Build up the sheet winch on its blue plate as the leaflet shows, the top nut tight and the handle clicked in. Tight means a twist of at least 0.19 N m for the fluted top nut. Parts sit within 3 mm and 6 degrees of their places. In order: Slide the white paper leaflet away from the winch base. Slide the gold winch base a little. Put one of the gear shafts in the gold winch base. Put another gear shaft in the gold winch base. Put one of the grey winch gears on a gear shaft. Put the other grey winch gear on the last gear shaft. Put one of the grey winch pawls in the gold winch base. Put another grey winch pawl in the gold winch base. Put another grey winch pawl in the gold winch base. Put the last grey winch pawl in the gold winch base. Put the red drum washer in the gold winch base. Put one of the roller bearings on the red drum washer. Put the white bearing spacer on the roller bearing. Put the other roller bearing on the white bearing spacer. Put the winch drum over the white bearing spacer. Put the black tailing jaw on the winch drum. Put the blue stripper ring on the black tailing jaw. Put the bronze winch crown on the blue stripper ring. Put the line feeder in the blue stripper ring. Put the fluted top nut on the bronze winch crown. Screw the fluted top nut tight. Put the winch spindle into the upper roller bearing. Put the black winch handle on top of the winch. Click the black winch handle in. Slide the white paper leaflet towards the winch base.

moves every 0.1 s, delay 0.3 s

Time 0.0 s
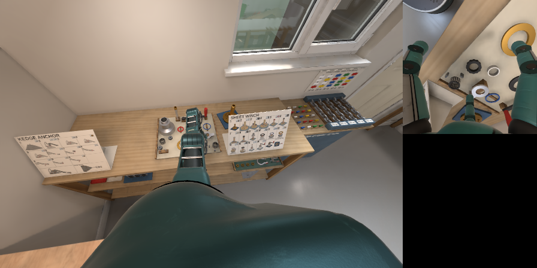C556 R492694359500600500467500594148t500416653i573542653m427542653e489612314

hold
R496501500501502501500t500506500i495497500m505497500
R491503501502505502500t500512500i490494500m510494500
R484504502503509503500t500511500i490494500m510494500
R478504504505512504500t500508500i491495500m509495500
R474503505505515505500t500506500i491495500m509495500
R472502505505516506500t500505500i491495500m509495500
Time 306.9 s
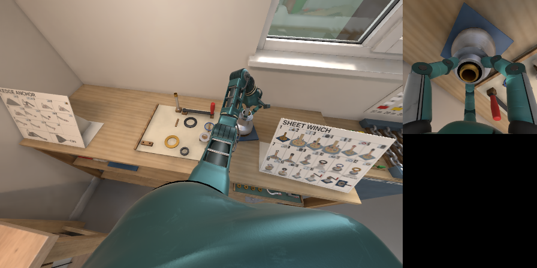C556 R561639379511599501401511489045t500470652i526515652m472516652e517603316

hold
hold
R500501499500500500500t500522491i472484486m528484486
Rt500502499i497498499m503498499
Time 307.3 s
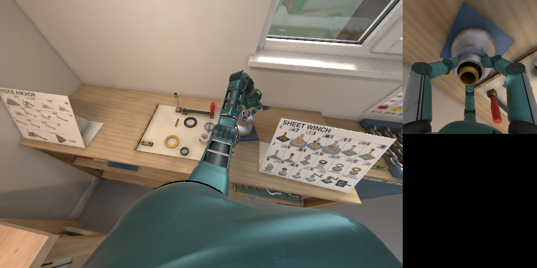C556 R561640379511599501401511489045t500470652i526515652m472516652e517603316

Rt500499500i501500500m499500500
Rt500499500m499500500
Rt500499500i501501500m499500500
R500501500t500498500i502501500m499501500
Rt500492500i508504500m494504500
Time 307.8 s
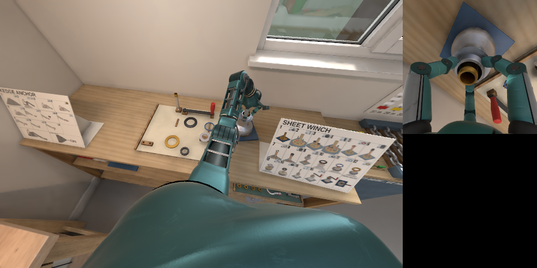C556 R561640379511599501401512489050t500467652i528516652m470517652e517603316

Rt500487500i512507500m487507500
Rt500484500i516509500m481511499
Rt500486500i516509500m479512499
Rt500491500i509505500m492505500
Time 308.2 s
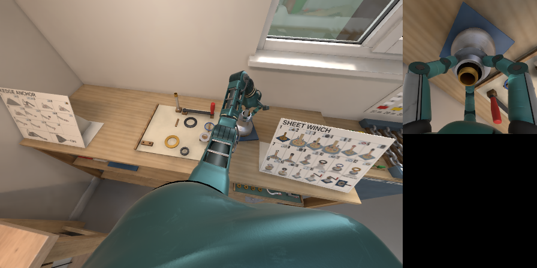C556 R561640379511599501401511489060t500462652i532519652m467519652e517603316

Rm500500501
Rm504498501
Rm503498500
hold
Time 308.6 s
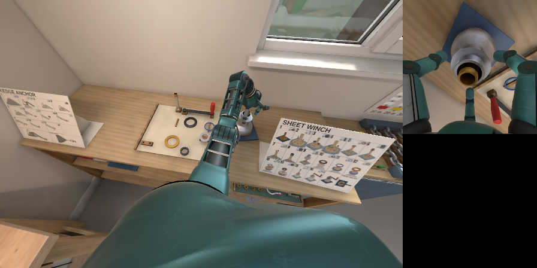C556 R561640379511599501401511489097t500446652i548528653m448530652e517603316

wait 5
R500495500
R500485500
R498477500
R495476501500499499500
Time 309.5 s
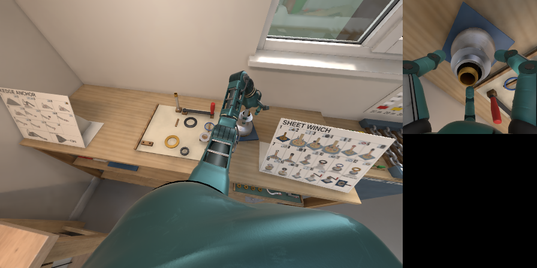C556 R561640379511599501401511489094t500445652i548528653m452528652e517603316

R486478502500496498500
R472481504501492497500
R459487505501490496500
R449495504501489497500
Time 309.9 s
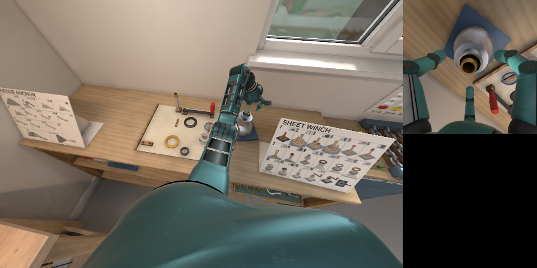C556 R558631380512599502402513487094t500445652i548528653m452528652e516601318

R444503503500489499500
R444509502499490502500
R445513502498491503500
R446518501497492504500
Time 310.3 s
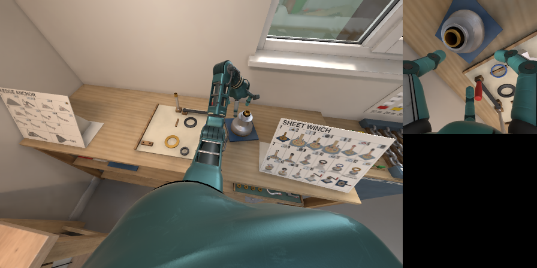C556 R539628381516599506405517473094t500445652i548528653m452528652e505607317

R446520502497492504500
R447522502497492504500
R449524504497491504500
R451527507497490504500
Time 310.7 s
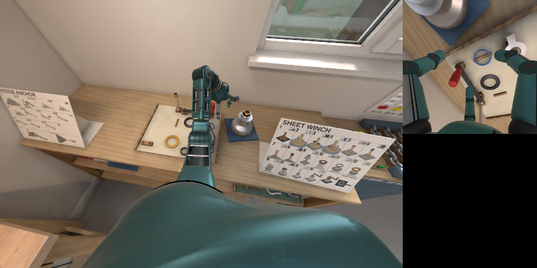C556 R517635382511599504409512461094t500445652i548528653m452528652e494611315

R453530511497490503500
R456532514498489503500
R460533516499489504500
R467531515500490504500
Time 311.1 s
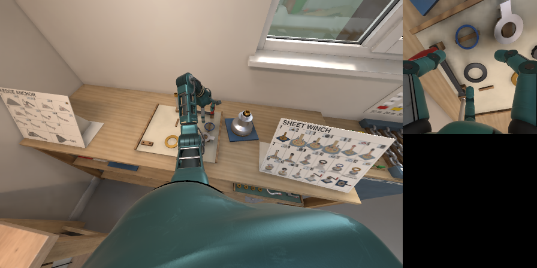C556 R496646385506600500414505448094t500445652i548528653m452528652e485612314

R476527512501493503500
R486523507501496502500
R493517504501498502500
hold
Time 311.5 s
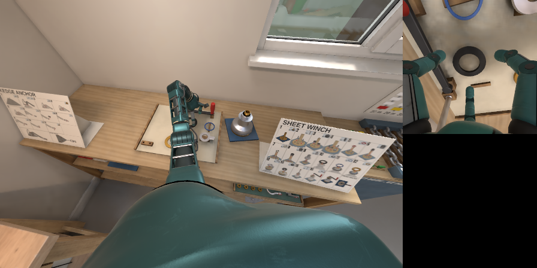C556 R482659391502600499422501437094t500445652i548528653m452528652e480609315

R500502501
R501500500500500500500
hold
hold
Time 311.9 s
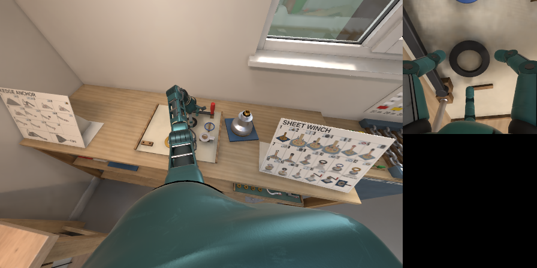C556 R480663392500600500423500436094t500445652i548528653m452528652e479609316

hold
hold
R501500501
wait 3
R499506500
R499512499
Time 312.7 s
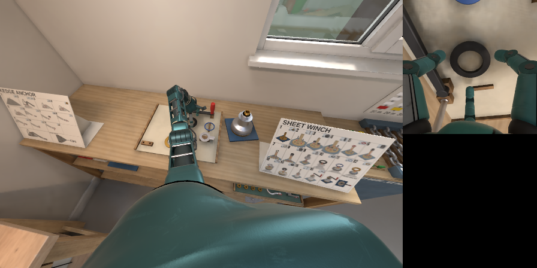C556 R480663392500600500423500436094t500445652i548528653m452528652e479608316

R499515499
R499513499
R500508500
R500503500
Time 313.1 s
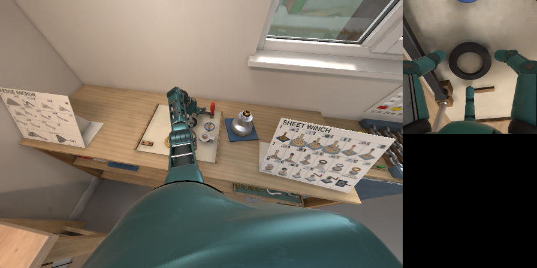C556 R480667392500600500423500436094t500445652i548528653m452528652e479609316

hold
hold
Rt500505500i495497500m505497500
Rt500511500i490494500m510494500
Rt500512500i490494500m511494500
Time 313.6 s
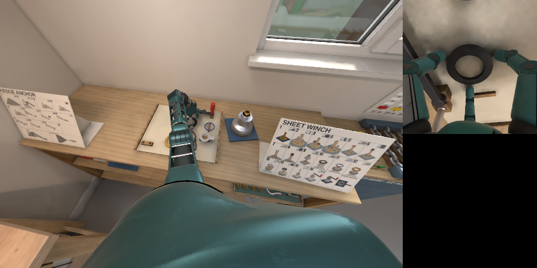C556 R480669392500600500423500436094t500445652i548528653m452528652e479609316

Rt500501500i498499500m502499500
Rt500503499i494496499m506497499
Rt500506499i491495499m508495499
hold
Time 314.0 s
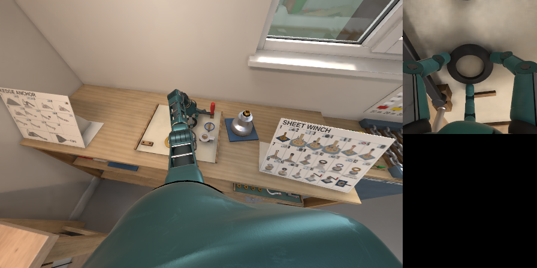C556 R480669392500600500423500436077t500454653i541524653m460523653e479608316

Rt500507500i491495499m509495499
Rt500506499i491495498m509495498
Rt500505499i489494498m511494498
Rt500506499i488493498m512493498
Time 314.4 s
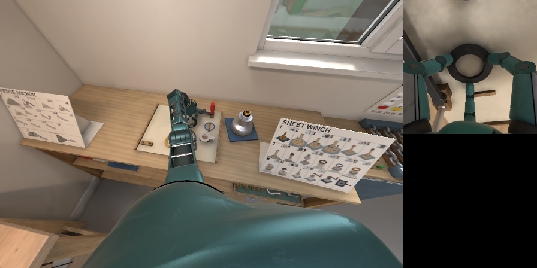C556 R480668392500600500423500436069t500460652i538522652m462522652e479608316

Rt500507498i487492497m513492497
Rt500508498i486492497m514492497
Rt500509498i485491496m515491496
R501501500t500510498i483490496m517490496
Rt500511497i482490495m518490495
Rt500512497i481489495m519489495
R500501500t500513497i480488494m520488494
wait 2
R500500500
R500497500
R500488500
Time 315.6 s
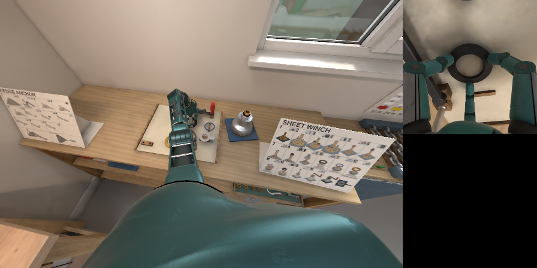C556 R480668392500600500423500436068t500460652i538522652m462522652e479608316

R500480500
R503475499500501499500
R507474498499502499500
R517471496498504498500
R526468494496507497500
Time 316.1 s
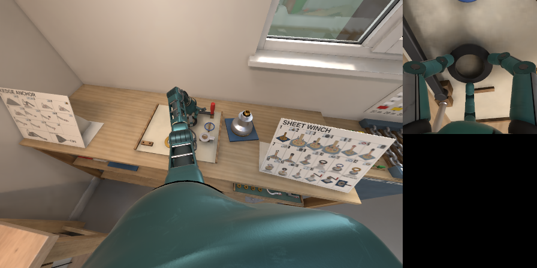C556 R480663392500600500423500436068t500460652i538522652m462522652e479609316

R534466490495509497500
R538465489494510497500
R541467489495510498500
R543469490496511498500
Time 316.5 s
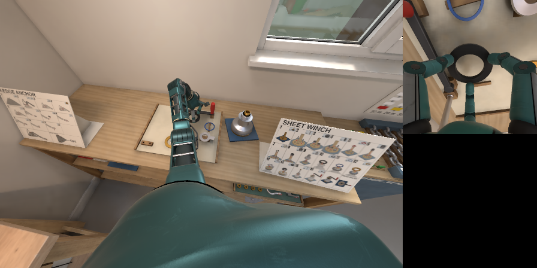C556 R488651389503600496419500442068t500460652i538522652m462522652e483606318

R546472492498511499500
R548474494499510499500
R550478496500509499500
R551481497501508499500
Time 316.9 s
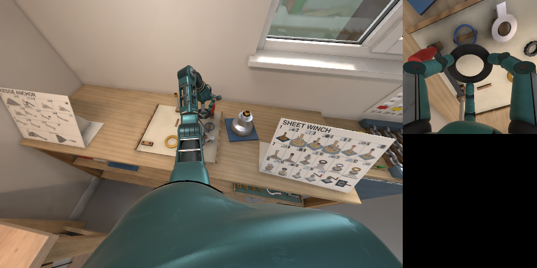C556 R505637385505599490411500454068t500460652i538522652m462522652e491602321

R552483497502508499500
R552485497503508499500
R553488496503509499500
R553491494504509499500
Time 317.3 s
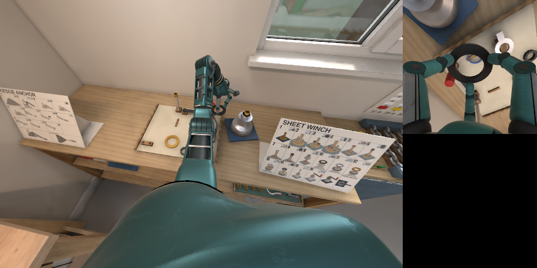C556 R526629383504599490406501466068t500460652i538522652m462522652e502597323

R551495493505509500500
R547501493505509501500
R536509495504508502500
R524515496504506502500
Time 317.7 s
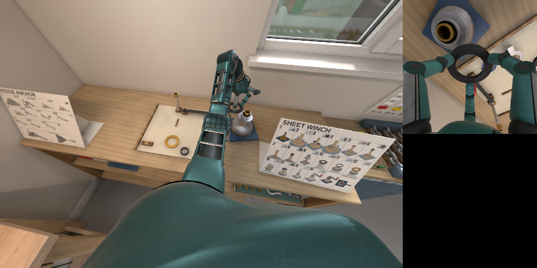C556 R548624381504600494402503478068t500460652i538522652m462522652e514593322

R512518498
R504518499501501500500
R500512500
R500505500
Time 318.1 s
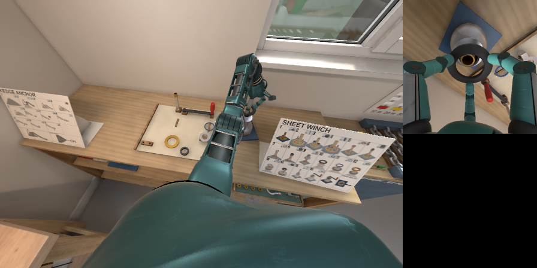C556 R561628379501600500401501489068t500460652i538522652m462522652e521594319

hold
hold
R498503501500500501500
R497507501
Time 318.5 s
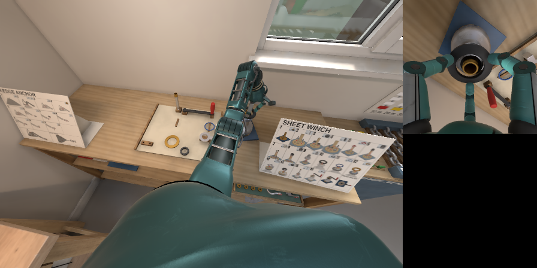C556 R562633379501600500401501489068t500460652i538522652m462522652e521596319

R497509501500500501500
R498510500
R499512500
R500513500
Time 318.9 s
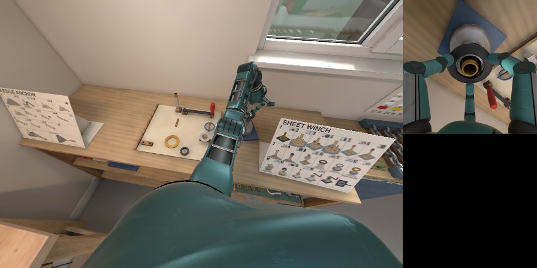C556 R561635379500600500401500489068t500460652i538522652m462522652e521596318

R500509500
R500503500
hold
hold
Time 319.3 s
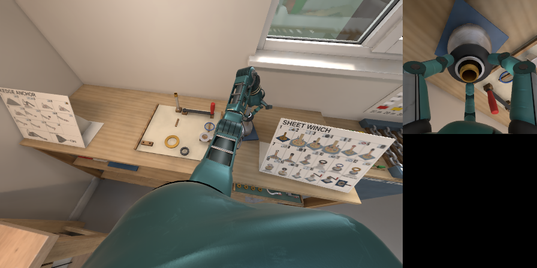C556 R561640380499600500401500489068t500460652i538522652m462522652e521598318

Rt500511497i482490495m518490495
Rt500501499i492496498m507496498
Rt500490501i504502500m495503500
Rt500487501i509505500m491505500
Rt500488501i511506501m489506501
Ri506504500m494504500
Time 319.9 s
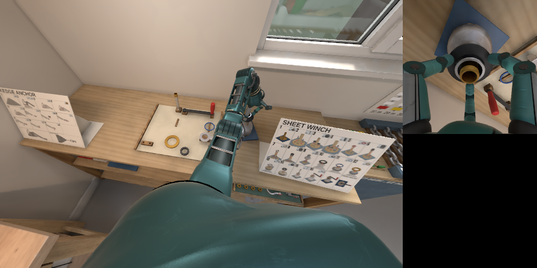C556 R561640380499600500401500489069t500458652i538522652m463521652e521598318

hold
hold
hold
hold
hold
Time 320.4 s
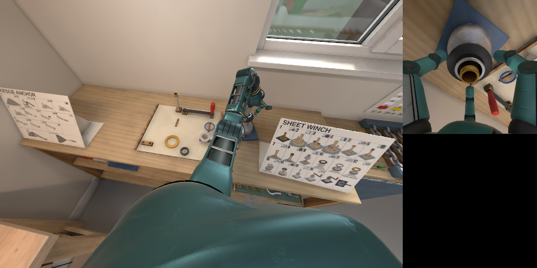C556 R561639380500600500401500489092t500446653i547527652m453527652e521598318

hold
R500497500
R500491500
R500485500
R500481500
R500481500
R500485500
R500490500
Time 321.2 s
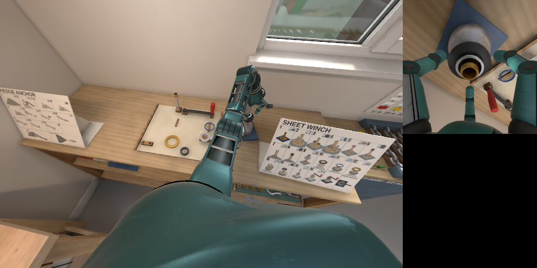C556 R561635380500600500401500489092t500446653i547527652m453527652e521596319

hold
hold
hold
R494494502500497500500t500503500i498499500m503499500
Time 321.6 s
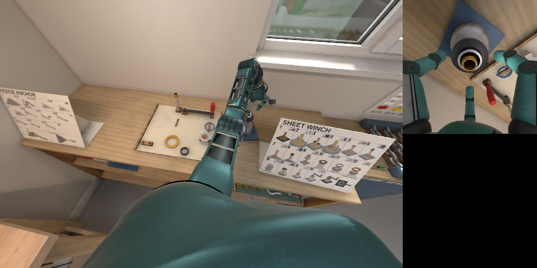C556 R561630380500600500401500489092t500446653i547527652m453527652e521594319

R486488505500494500500t500505500i496497500m504497500
R475486508500490500500
R466490509500486499500t500505500i496497500m504497500
R458499508501484500500t500502500i498499500m502499500
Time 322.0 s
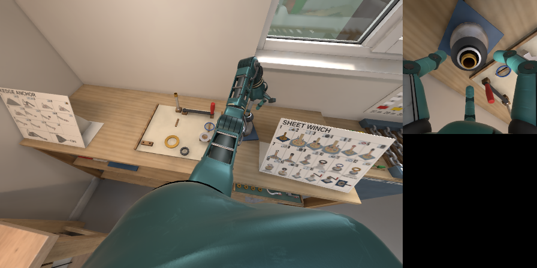C556 R558627381500600500401500485087t500448653i545526652m455526652e520594320

R454509505501484501500t500507499i491495499m509495499
R453521502501484501500t500502500i498499500m502499500
R454529499500484501500t500508499i490494499m510494499
R457535498500484501500t500498500i502501500m498501500
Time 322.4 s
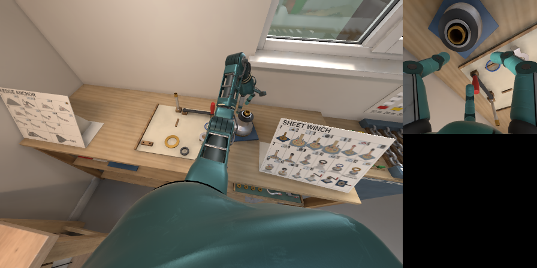C556 R543626384500600501406500465076t500454653i540523652m460523652e512599320

R460539498499483500500
R464542497499483500500m495503501
R468543497500484500500
R473540497500486500500
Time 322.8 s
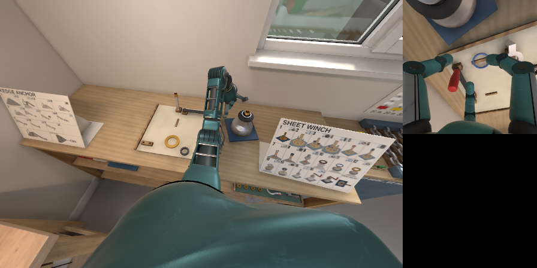C556 R525640383499600501417500444071t500455652i538522652m463522652e502612314

R478535497500489499500
R485528497500493500500
R492522498500496500500
R497512499
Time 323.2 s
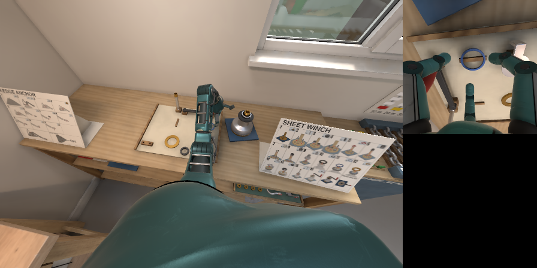C556 R513656382500600500430500428075t500454652i540523652m460523653e497621308

hold
hold
hold
R500506500
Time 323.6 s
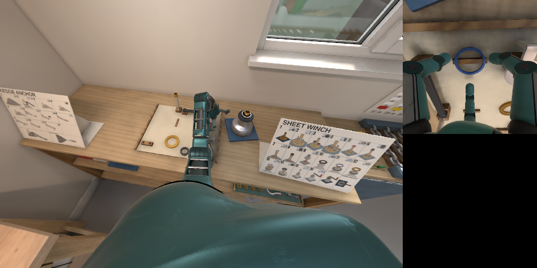C556 R511662382500600500433500426075t500454652i540523652m460523653e496623305

R501513500
R501516500
R501514500
R500509500
hold
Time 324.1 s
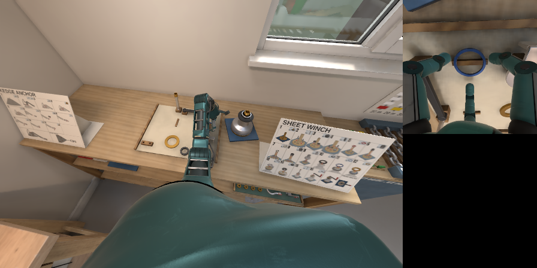C556 R511666382500600500433500426075t500454652i540523652m460523653e496624305

hold
hold
Rt500505501i496498501m505497500
Rt500505501
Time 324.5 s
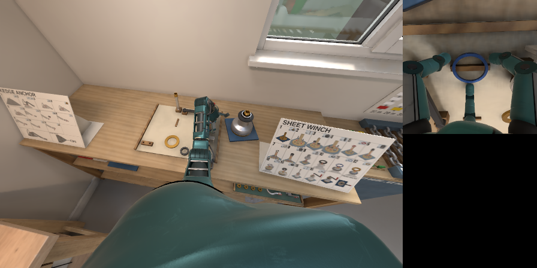C556 R511669382500600500433500426075t500454652i540523652m460523653e496624304

Rt500505500i496498500
Rt500506500i495497500m505497500
Rt500506500i495497500m505497500
Rt500502500i499500500m501499500
Rt500504499i496497499m505497499
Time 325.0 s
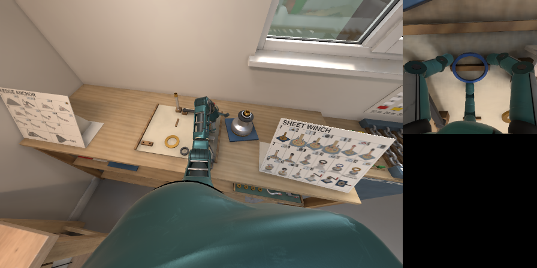C556 R511669382500600500433500426065t500459653i536521653m465520653e496624304

Rt500507497i491495497m509495497
Rt500509498i489494497m511494497
Rt500508498
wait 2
R500490500
R501479500
R505471501501502500500
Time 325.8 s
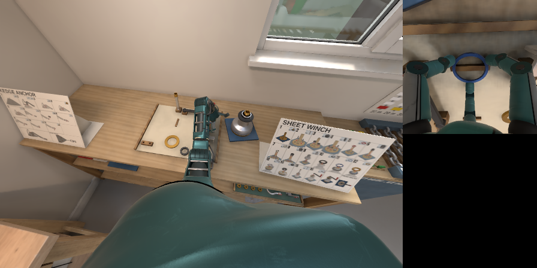C556 R511669382500600500433500426060t500462653i534520652m466519653e496624304

R511469502500505500500
R520463503500510501500
R528458503500514501500
R534456503501516501500
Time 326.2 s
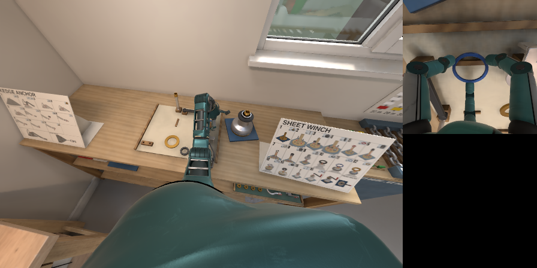C556 R512660382500600501432501427060t500462653i534520652m466519653e497622306

R537457503501517500500
R540459503500517500500
R542462504500516500500
R546468503500516499500
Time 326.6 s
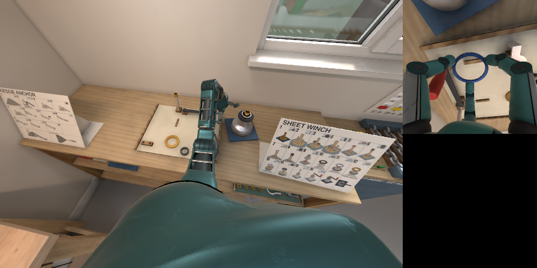C556 R524643383499600502419500442060t500462653i534520652m466519653e503613314

R549475500499517499500
R549486495499517499500
R545497491499517499500
R535508490499515500500
